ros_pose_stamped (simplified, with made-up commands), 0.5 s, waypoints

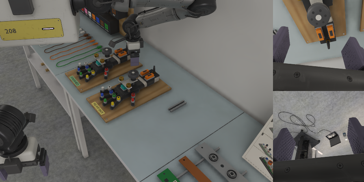R 518 13 336, 0 0 -100, 0 100 0, 94. L -133 367 216, 0 0 -100, -100 -3 0, 94. Base. Camera 936 260 958, -74 8 -67, 12 99 -1
right_pose: {position: {x: 0.5177, y: 0.0130, z: 0.3358}, orientation: {x: 0.000, y: 1.000, z: 0.000, w: 0.000}}
right_gripper: {position: 0.0940}
left_pose: {position: {x: -0.1328, y: 0.3673, z: 0.2164}, orientation: {x: -0.718, y: 0.696, z: 0.000, w: 0.002}}
left_gripper: {position: 0.0937}
base: {forward: 0.0000, left: 0.0000, turn_left: 0.000}

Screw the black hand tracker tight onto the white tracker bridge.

finished: true
